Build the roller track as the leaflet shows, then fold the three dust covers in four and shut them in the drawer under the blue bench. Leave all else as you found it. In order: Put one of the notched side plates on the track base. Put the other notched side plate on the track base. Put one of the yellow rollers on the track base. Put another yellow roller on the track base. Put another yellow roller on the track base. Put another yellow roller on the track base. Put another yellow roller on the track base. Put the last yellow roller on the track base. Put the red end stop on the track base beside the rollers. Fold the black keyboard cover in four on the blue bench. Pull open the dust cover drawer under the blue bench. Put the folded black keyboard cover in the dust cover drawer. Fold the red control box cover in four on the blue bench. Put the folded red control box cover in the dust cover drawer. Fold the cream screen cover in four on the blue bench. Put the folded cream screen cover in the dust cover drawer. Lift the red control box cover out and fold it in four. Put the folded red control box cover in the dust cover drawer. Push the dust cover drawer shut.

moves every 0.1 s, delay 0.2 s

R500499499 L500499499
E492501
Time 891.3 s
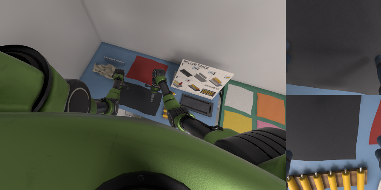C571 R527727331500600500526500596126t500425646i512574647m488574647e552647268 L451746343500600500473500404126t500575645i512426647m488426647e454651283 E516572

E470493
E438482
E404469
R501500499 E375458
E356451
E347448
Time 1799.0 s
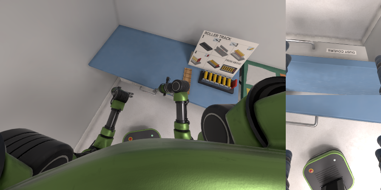C566 R538683335510596524598494480126t500425646i512574647m488574647e551653235 L459696342518588543408501538126t500575645i512425646m488426647e439654229 E491566

done
